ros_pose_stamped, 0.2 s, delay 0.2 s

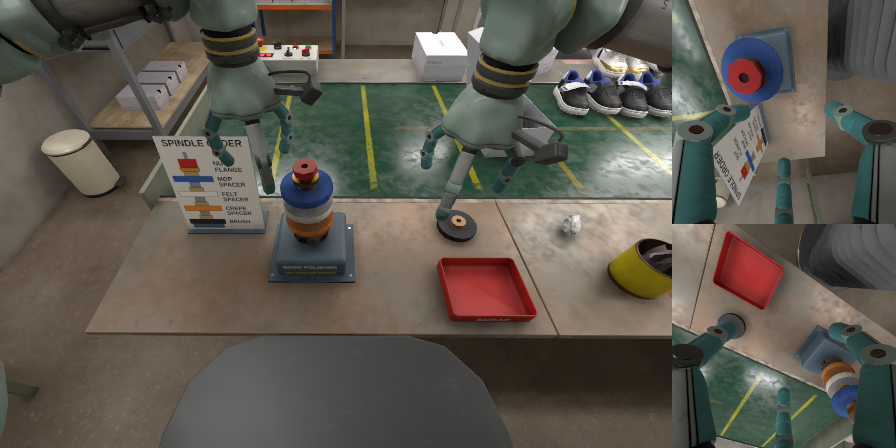R 434 -184 1080, 0 0 -100, 0 100 0, 113, tips 0 -67 147, 55 31 147, -55 31 147. L 469 118 1098, -1 0 -100, -93 -37 1, 91, tips 0 59 147, 44 -26 147, -44 -26 147. Base. Head 0 50. Camera 103 -1 1384, 64 0 -77, 0 -100 0
right_pose: {position: {x: 0.4336, y: -0.1838, z: 1.0803}, orientation: {x: 0.001, y: 1.000, z: 0.000, w: 0.001}}
right_gripper: {position: 0.1132}
right_thumb: {thumb_x: 0.0000, thumb_y: -0.0670, thumb_z: 0.1471}
right_index: {index_x: 0.0551, index_y: 0.0314, index_z: 0.1472}
right_middle: {middle_x: -0.0551, middle_y: 0.0314, middle_z: 0.1472}
left_pose: {position: {x: 0.4686, y: 0.1180, z: 1.0980}, orientation: {x: 0.826, y: -0.563, z: -0.004, w: 0.000}}
left_gripper: {position: 0.0915}
left_thumb: {thumb_x: 0.0000, thumb_y: 0.0588, thumb_z: 0.1470}
left_index: {index_x: 0.0444, index_y: -0.0256, index_z: 0.1469}
left_middle: {middle_x: -0.0444, middle_y: -0.0256, middle_z: 0.1469}
base: {forward: 0.0000, left: 0.0000, turn_left: 0.000}
head: {pan: 0.000, tilt: 0.873}

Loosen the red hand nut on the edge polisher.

right_pose: {position: {x: 0.4324, y: -0.1845, z: 1.0798}, orientation: {x: -0.004, y: 1.000, z: 0.000, w: 0.001}}
right_gripper: {position: 0.1136}
right_thumb: {thumb_x: 0.0000, thumb_y: -0.0651, thumb_z: 0.1461}
right_index: {index_x: 0.0561, index_y: 0.0323, index_z: 0.1462}
right_middle: {middle_x: -0.0561, middle_y: 0.0323, middle_z: 0.1462}
left_pose: {position: {x: 0.5083, y: 0.0607, z: 1.0805}, orientation: {x: 0.646, y: -0.763, z: 0.000, w: -0.002}}
left_gripper: {position: 0.0706}
left_thumb: {thumb_x: 0.0000, thumb_y: 0.0459, thumb_z: 0.1470}
left_index: {index_x: 0.0349, index_y: -0.0203, index_z: 0.1470}
left_middle: {middle_x: -0.0348, middle_y: -0.0203, middle_z: 0.1469}
base: {forward: -0.0001, left: 0.0000, turn_left: 0.000}
head: {pan: 0.000, tilt: 0.871}
